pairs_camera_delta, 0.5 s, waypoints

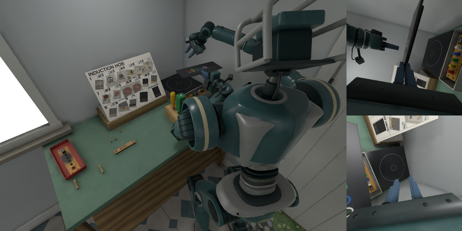R 95 -383 1048, -39 27 88, -51 -86 3, 26. L 170 -240 962, -43 -59 68, 3 75 66, 4. Base. Camera 1488, -3 -74 -67

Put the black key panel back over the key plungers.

R: position x=+30 y=+38 z=+41 rotation rx=-2.2 ry=+5.2 rz=-2.6 | L: position x=+11 y=+43 z=+103 rotation rx=-0.1 ry=-7.4 rz=-6.0 grip=-4
